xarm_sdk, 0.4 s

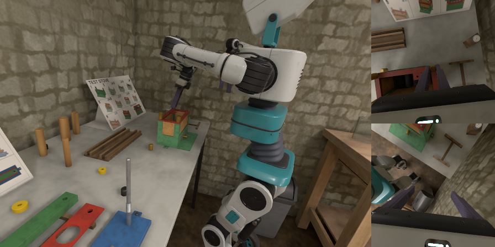R 321 -265 272, 0 0 -100, 68 -73 0, 122. L 518 -18 158, 26 9 -96, 34 -94 0, 21. Base. Camera -89 823 430, 49 -80 -34, -83 -55 10
right.set_servo_cartesian([320.5, -265.2, 271.6, 180.0, -0.1, 42.8])
right.set_gripper_position(808)
left.set_servo_cartesian([517.9, -17.7, 158.2, 179.8, -16.2, 19.9])
left.set_gripper_position(138)
base.move(0.0, 0.0, 0.0)

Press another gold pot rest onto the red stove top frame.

right.set_servo_cartesian([320.3, -265.2, 271.5, 179.9, -0.1, 42.8])
left.set_servo_cartesian([518.0, -17.8, 158.2, 180.4, -16.1, 19.8])
left.set_gripper_position(225)
